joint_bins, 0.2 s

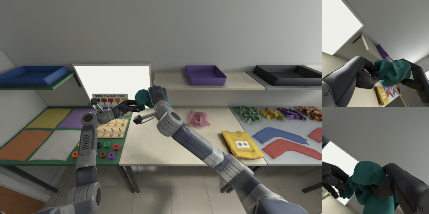R joints 10 49 -59 100 -17 -59 52, 603 47 1202, 74 20 -64, 62 17 77, 9, tips 18 41 122, 20 65 126, 4 65 125, -13 59 122, -28 60 109. L joints 21 34 -7 73 89 -74 17, 588 114 1149, -10 -99 0, -99 10 0, 0, tips 17 -46 121, 22 -61 126, 4 -59 124, -12 -55 122, -28 -57 109. Torso joints 672. Base. Head 0 40. Camera 120 1 1543, 76 0 -64, 0 -100 0

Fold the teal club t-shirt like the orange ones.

129 126 127 127 126 130 129 0 128 128 128 128 128 128 128 128 128 128 128 128 128 128 128 128 126 128 127 128 128 126 0 128 128 128 128 128 128 128 128 128 128 128 128 128 128 128 142 128 128 128 128 128
